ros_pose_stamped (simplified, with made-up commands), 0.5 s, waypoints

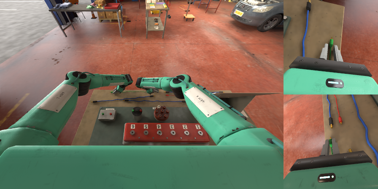R 698 -149 17, 12 -76 -63, -98 -1 -18, 10. L 690 257 16, -1 68 -73, 100 0 -1, 19. Base. Head 0 53. Camera 129 0 709, 60 0 -80, 0 -100 0
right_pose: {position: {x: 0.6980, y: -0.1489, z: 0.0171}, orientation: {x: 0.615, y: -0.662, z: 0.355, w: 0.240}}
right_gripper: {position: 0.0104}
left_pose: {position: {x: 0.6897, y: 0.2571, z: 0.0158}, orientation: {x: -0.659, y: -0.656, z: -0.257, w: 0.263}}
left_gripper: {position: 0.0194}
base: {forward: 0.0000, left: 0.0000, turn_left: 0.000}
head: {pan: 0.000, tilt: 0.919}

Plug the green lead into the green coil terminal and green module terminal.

right_pose: {position: {x: 0.6988, y: -0.1506, z: 0.0156}, orientation: {x: 0.614, y: -0.663, z: 0.355, w: 0.240}}
right_gripper: {position: 0.0001}
left_pose: {position: {x: 0.6912, y: 0.2764, z: 0.0094}, orientation: {x: -0.642, y: -0.638, z: -0.299, w: 0.304}}
left_gripper: {position: 0.0003}
base: {forward: 0.0001, left: -0.0001, turn_left: 0.000}
